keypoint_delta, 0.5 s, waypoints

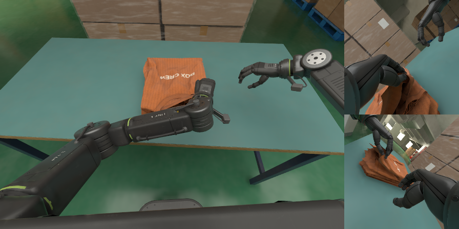R 293 416 440, -31 94 15, -84 -34 42, 30, tips 12 18 105, 18 60 105, 3 61 105, -11 61 102, -23 63 91. L 133 415 393, 16 82 55, -23 57 -79, 0, tips 16 -41 102, 19 -50 107, 5 -43 105, -11 -40 103, -23 -41 92. Base. Head -3 55. Camera 551, 0 82 57, 100 0 0

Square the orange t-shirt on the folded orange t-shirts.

R500500500504502498496498502t500500500i500499500m500499500r500499500l500499500 L522545486490499504487499505t502473482i498525488m498508496r500499500l500500500 E500499
